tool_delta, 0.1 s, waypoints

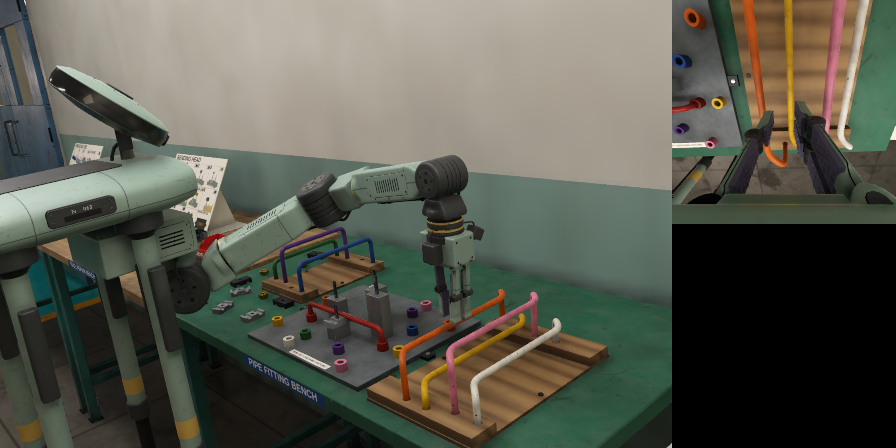R 145 509 1158, -1 100 0, 59 1 -81, 26. Base. Camera 652, -4 27 96, 99 13 0

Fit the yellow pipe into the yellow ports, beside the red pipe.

R503514540499500498500 B500500500
